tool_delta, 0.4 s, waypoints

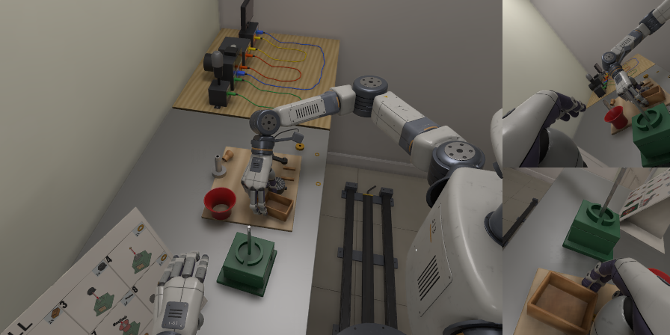R 47 796 635, 23 97 -12, -44 -1 -90, 67, tips 15 6 124, 24 88 125, 6 88 125, -10 40 66, -21 39 59. L -97 630 290, 3 82 57, -5 57 -82, 96, tips 15 12 123, 21 -106 124, 4 -106 125, -13 -107 122, -28 -104 102. Base. Camera 835, 0 72 69, 100 0 0

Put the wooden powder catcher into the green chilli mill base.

R499500505500500500484t500508500i500491500m500491500r500500500l500500499 L500500500
